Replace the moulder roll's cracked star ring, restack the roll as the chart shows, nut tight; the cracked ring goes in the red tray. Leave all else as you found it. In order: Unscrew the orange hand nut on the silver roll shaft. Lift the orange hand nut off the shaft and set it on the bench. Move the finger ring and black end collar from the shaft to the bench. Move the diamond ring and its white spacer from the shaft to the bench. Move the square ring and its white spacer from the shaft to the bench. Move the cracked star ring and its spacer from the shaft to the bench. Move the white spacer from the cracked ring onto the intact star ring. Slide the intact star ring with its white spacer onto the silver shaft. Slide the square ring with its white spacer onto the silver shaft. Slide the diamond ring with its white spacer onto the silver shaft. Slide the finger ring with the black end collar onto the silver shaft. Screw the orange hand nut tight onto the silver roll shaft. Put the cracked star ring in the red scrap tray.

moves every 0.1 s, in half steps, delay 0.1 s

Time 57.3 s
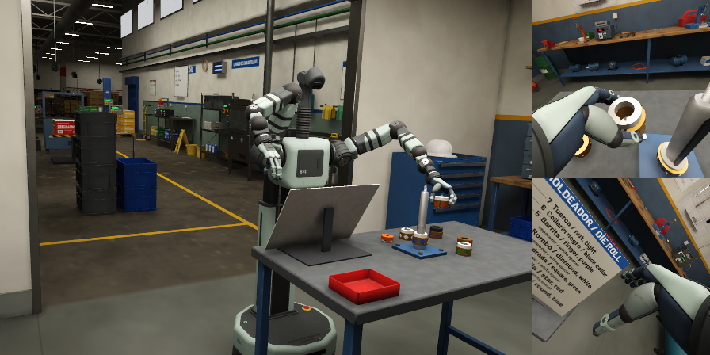C509 R509558654500600501549500413080t513490603i518589604m503590605r489590602e524482724 L680586690468577444414500550052t513493605i520429605m505428605r491464547e657517791

L523592549
L523588549
L521588545
L517588534
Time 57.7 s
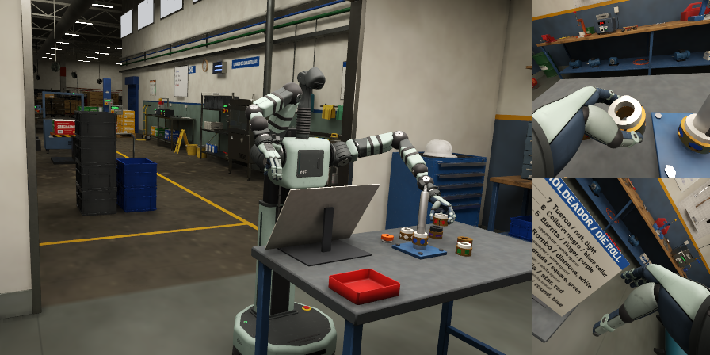C509 R509558654500600501549500413080t513490603i518589604m503590605r489590602e524482724 L685606700468577444414500550052t513493605i520429605m505428605r491464547e662529796

L510586522
L503570510
L498552504
L496532500
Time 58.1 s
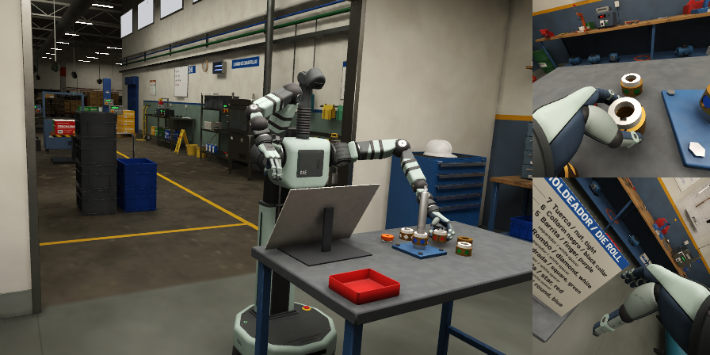C509 R509558654500600501549500413080t513490603i518589604m503590605r489590602e524482724 L688624704467577445414500551052t513493605i520429605m505428605r491464547e664538792

L497520502
L497506502
hold
hold
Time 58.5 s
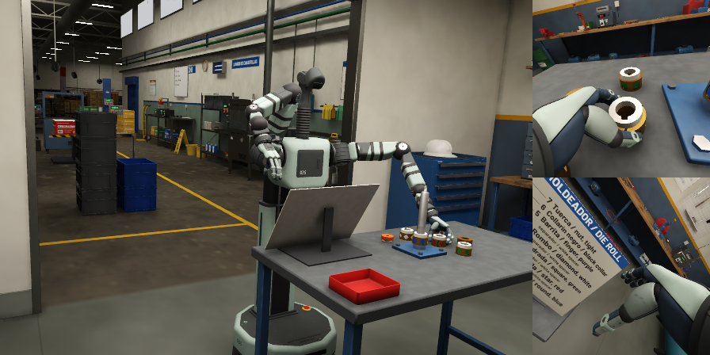C509 R508558654500600501549500413080t513490603i518589604m503590605r489590602e524482724 L687628704468576444414500550052t514493605i520429605m505428605r491464547e664542790

L498502501t501475496i498512499m500513498
Lt500491500i499504500m500504500
L498500501t499500500i500499500m500499500
Lt500501500
Li500499500m500499500
L497498502i500499500m500499500
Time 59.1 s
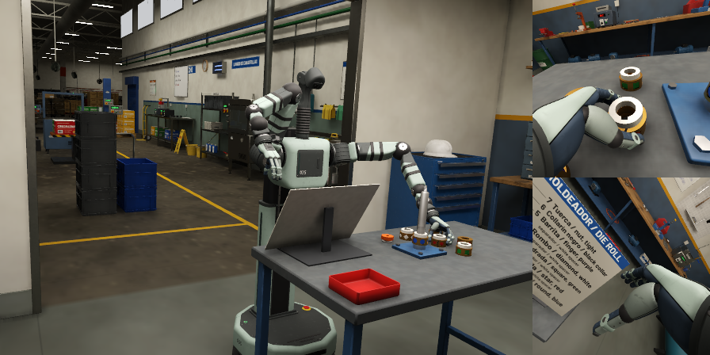C509 R508558654500600501549500413080t513490603i518589604m503590605r489590602e524482724 L687628704468576444414500550056t514496605i520427605m505427605r491464547e664542789

L498488504t500502500i500497500m500497500
L499476507t500506500i500493500m500493500r500501502
L503462510502500499500t499509500i500490500m500490500r500501504
L507452512505500497500t499509500i500490500m500489500r500501504
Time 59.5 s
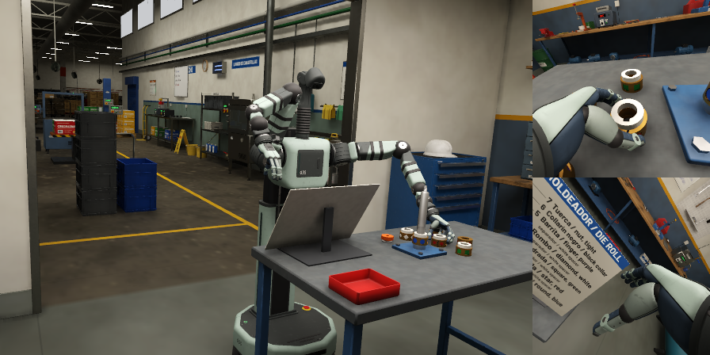C509 R509558654500600501549500413080t513490603i518589604m503590605r489590602e524482724 L688625704468577445414500550064t514499605i520422605m506422605r491465548e664540791

L503462510516500491500t499508499i500491499m500490500r501501505
L500478504526500485500i500496499m500495500r501501504
L501486502531500482500t500502500i500499500m500499500r500501504
L501488502531500482500i500501500m500502500r500500502
